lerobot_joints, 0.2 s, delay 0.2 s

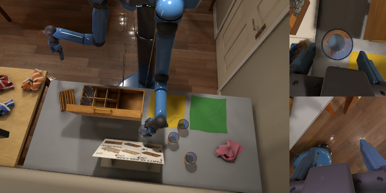R joints 59 6 111 11 -108 -41, 325 -550 1001, 24 -6 -97, -24 -97 0, 93. L joints 24 14 87 22 -102 -89, 515 318 937, 13 -35 -93, -94 -35 0, 92. Torso joints 795. Base. Camera 797 452 2255, -35 -18 -92, -46 89 0
{"right_j1.pos": 59.2, "right_j2.pos": 6.4, "right_j3.pos": 111.4, "right_j4.pos": 10.6, "right_j5.pos": -107.6, "right_j6.pos": -41.4, "right_grip.pos": 99, "left_j1.pos": 23.9, "left_j2.pos": 14.2, "left_j3.pos": 87.5, "left_j4.pos": 22.2, "left_j5.pos": -101.9, "left_j6.pos": -88.8, "left_grip.pos": 97, "t1.pos": 795.1, "forward.pos": 0.0, "left.pos": 0.0, "turn_left.pos": 0.0}

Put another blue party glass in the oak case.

{"right_j1.pos": 59.2, "right_j2.pos": 6.4, "right_j3.pos": 111.5, "right_j4.pos": 10.6, "right_j5.pos": -107.6, "right_j6.pos": -41.4, "right_grip.pos": 99, "left_j1.pos": 21.5, "left_j2.pos": 13.8, "left_j3.pos": 82.2, "left_j4.pos": 21.8, "left_j5.pos": -95.5, "left_j6.pos": -88.6, "left_grip.pos": 97, "t1.pos": 795.1, "forward.pos": 0.0, "left.pos": 0.1, "turn_left.pos": 0.0}
